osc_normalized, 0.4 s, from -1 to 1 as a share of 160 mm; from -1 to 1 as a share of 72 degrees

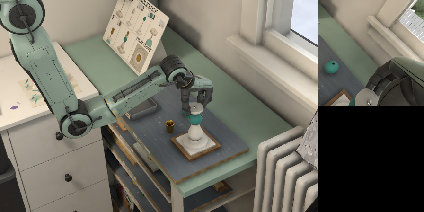R 597 -22 204, 0 0 -100, 96 28 0, 50, tips 20 20 149, 31 90 150, 8 90 150, -13 49 75. Camera -182 -1265 1356, 36 70 -62, 87 -49 -5

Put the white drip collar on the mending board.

[-0.015, 0.076, 0.180, 0.000, -0.001, 0.003, 0.38, 0.000, 0.000, 0.000, 0.000, 0.000, 0.000, 0.000, 0.000, 0.000, 0.000, 0.007, -0.017]
